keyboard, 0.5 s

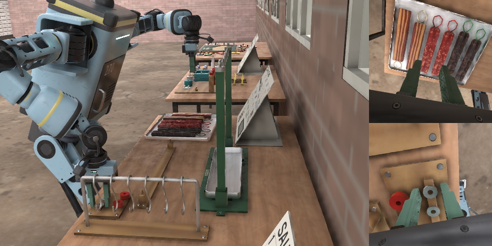R -267 549 1058, 0 100 1, -100 0 8, 33. L 27 302 1862, 0 100 1, -15 1 -99, 30. Base. Camera 576, -1 29 96, 100 4 0

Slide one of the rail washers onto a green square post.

R> r1 x33
